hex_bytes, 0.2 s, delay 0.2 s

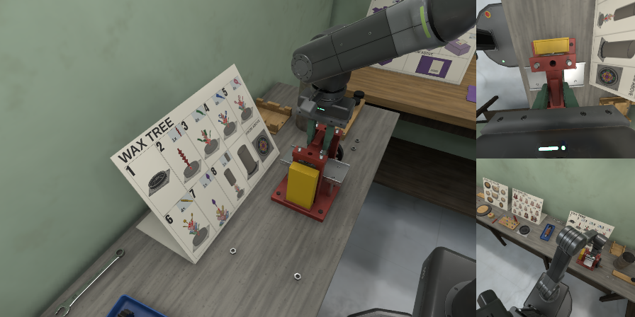R 168 462 529, 0 100 0, -84 0 54, 28. Camera 626, -3 69 72, 100 5 0

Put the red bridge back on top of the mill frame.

8008008008008008009EE
